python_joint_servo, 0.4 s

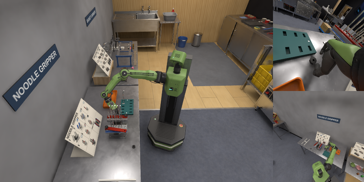R joints -52 111 62 69 62, 407 -513 809, -1 11 -99, 45 89 9, 25, tips 16 19 107, 16 75 108, 6 44 74, -10 40 66. Torso joints 552. Base. Camera 1309 45 1973, -71 -26 -65, -33 95 -2
arm.servo_j([-0.915, 1.941, 1.089, 1.211, 1.084])
arm.gripper.move(0.025)
arm.move_thumb(0.016, 0.019, 0.107)
arm.move_index(0.016, 0.075, 0.108)
arm.move_middle(0.006, 0.044, 0.074)
arm.move_ring(-0.010, 0.040, 0.066)
torso.move(0.552)
base.move(0.000, 0.000, 0.000)

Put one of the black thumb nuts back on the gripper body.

arm.servo_j([-0.917, 1.910, 1.111, 1.171, 1.262])
arm.move_ring(-0.010, 0.040, 0.065)
